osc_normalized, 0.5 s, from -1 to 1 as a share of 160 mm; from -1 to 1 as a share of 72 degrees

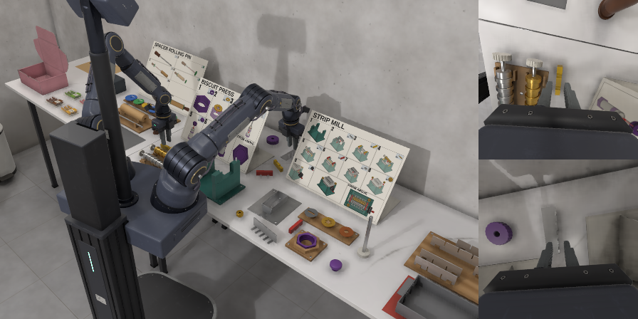R 689 -307 66, 16 -5 -99, -29 -96 0, 22. L 462 212 50, 0 0 -100, 99 -11 -1, 23. Base. Camera -879 -945 1148, 71 41 -57, 50 -87 0

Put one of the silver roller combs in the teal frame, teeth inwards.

[0.002, 0.000, -0.053, 0.000, 0.000, 0.000, 0.60, 0.000, 0.000, 0.000, 0.000, 0.000, 0.000, 0.58, 0.000, 0.000, 0.000]
